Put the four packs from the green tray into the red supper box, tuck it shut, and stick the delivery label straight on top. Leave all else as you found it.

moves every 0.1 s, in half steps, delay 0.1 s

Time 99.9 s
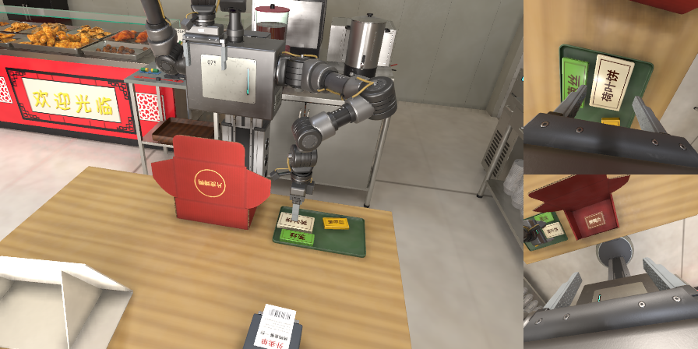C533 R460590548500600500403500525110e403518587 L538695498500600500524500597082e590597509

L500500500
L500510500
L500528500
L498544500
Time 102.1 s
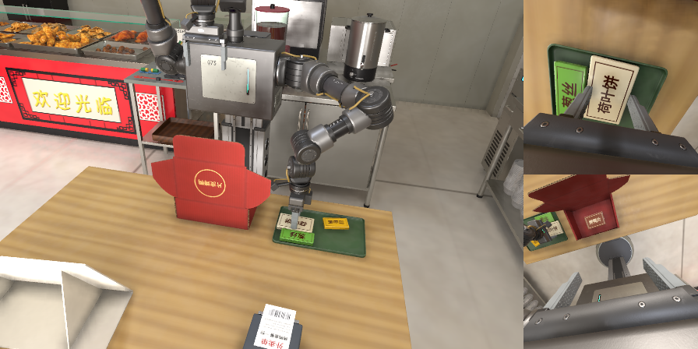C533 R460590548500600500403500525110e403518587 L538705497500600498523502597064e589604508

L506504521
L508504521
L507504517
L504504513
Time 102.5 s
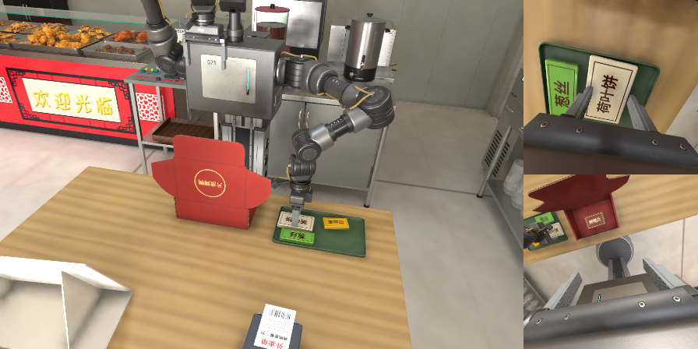C533 R460590548500600500403500525110e403518587 L539705500500600499523501597062e590604509

L503502508
L503498506e502492502
L503490504502500500512e500484500
L500482500e500480500
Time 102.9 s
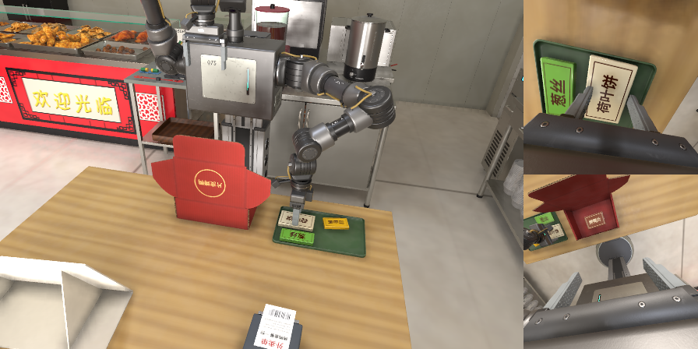C533 R460590548500600500403500525110e403518587 L539705501500600499523501597062e591604509

L498476498500500500518e502484502
L497482492
L498488488
L500494490
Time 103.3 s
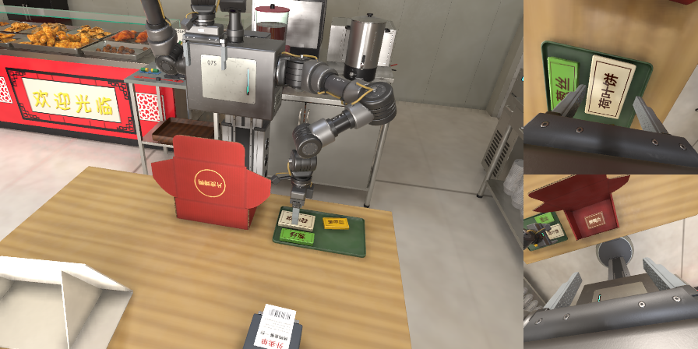C533 R460590548500600500403500525110e404518587 L539701501500600499523501597086e591601510

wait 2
L500500500
hold
L498508500
L500522498
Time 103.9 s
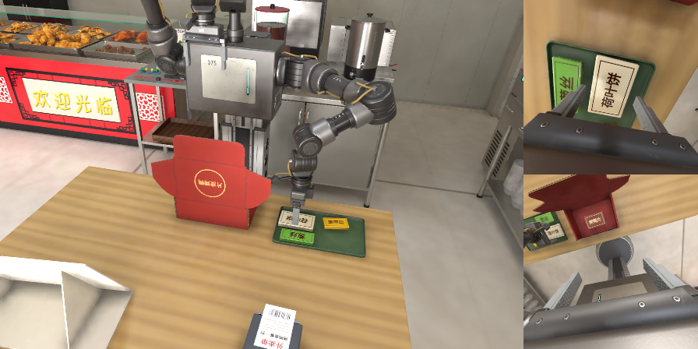C533 R460590548500600500403500525110e404518587 L539701500500600499523501597086e591600509

L500530498
L502530498
L500524500
L500514500
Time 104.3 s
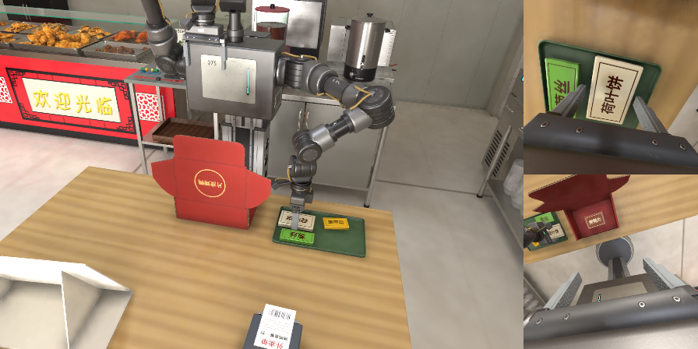C533 R460590548500600500403500525110e404518587 L539706499500600500523500597086e590604509

hold
L500502500
L500500500500500500476
hold
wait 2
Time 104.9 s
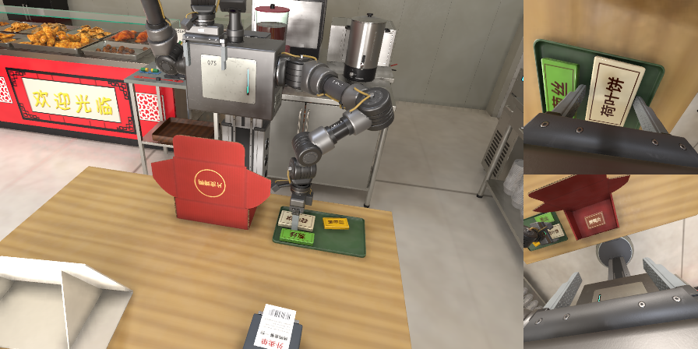C533 R460590548500600500403500525110e404518587 L539707499500600500523500597086e589605509

hold
hold
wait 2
L498478502
L496452503
